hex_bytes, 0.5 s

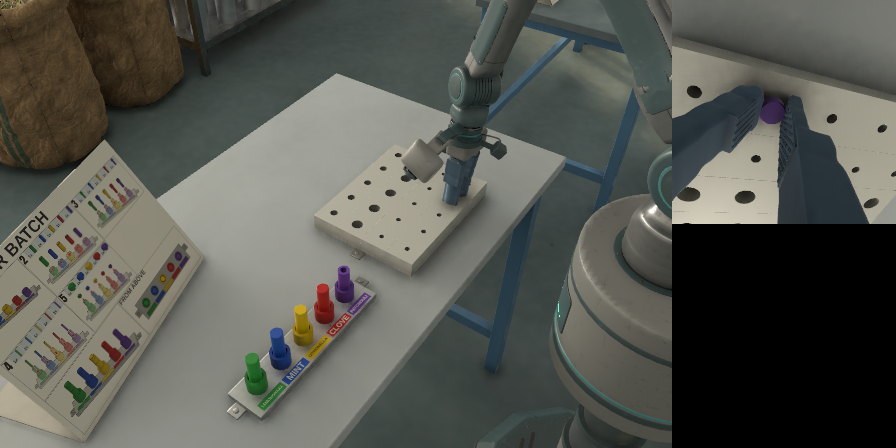R 211 879 1008, -9 99 -12, -61 -15 -78, 19. Base. Camera 929, -2 68 73, 100 4 0

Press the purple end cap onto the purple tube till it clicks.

7DB97F68A7E27FC802E29800800800
